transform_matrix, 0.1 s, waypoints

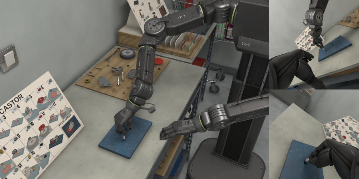R 620 -377 64, -1 -2 -100, 92 -40 0, 0, tips 13 33 104, 19 41 105, 5 47 105, -8 34 52, -18 34 47. L 589 -168 119, 12 -27 -96, -41 87 -29, 81, tips 13 10 103, 18 -89 104, 3 -90 105, -11 -90 102, -24 -88 86. Base. Camera 1316 100 938, -68 -41 -61, -52 85 0
right matrix: 0.398 0.917 -0.010 0.620 0.917 -0.398 -0.018 -0.377 -0.021 -0.002 -1.000 0.064; gripper: 0.000; thumb: 0.013 0.033 0.104; index: 0.019 0.041 0.105; middle: 0.005 0.047 0.105; ring: -0.008 0.034 0.052; little: -0.018 0.034 0.047
left matrix: -0.906 -0.406 0.123 0.589 -0.424 0.866 -0.265 -0.168 0.001 -0.292 -0.956 0.119; gripper: 0.081; thumb: 0.013 0.010 0.103; index: 0.018 -0.089 0.104; middle: 0.003 -0.090 0.105; ring: -0.011 -0.090 0.102; little: -0.024 -0.088 0.086
base: 0.000 0.000 0.000

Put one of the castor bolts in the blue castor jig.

right matrix: 0.357 0.933 -0.036 0.619 0.932 -0.359 -0.053 -0.378 -0.062 -0.015 -0.998 0.060; thumb: 0.013 0.037 0.103; index: 0.020 0.043 0.105; middle: 0.006 0.045 0.104; ring: -0.008 0.034 0.053
left matrix: -0.906 -0.406 0.123 0.588 -0.424 0.866 -0.265 -0.168 0.002 -0.292 -0.956 0.119
